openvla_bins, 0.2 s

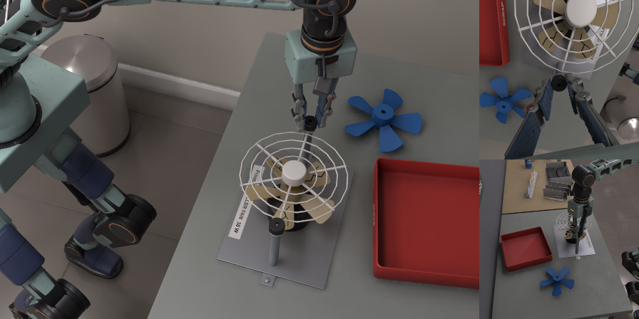R 122 -73 1116, 0 58 81, -97 18 -13, 24. Base. Camera 1018, 0 -58 -82

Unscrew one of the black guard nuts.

128 127 127 129 75 54 28 128 128 128
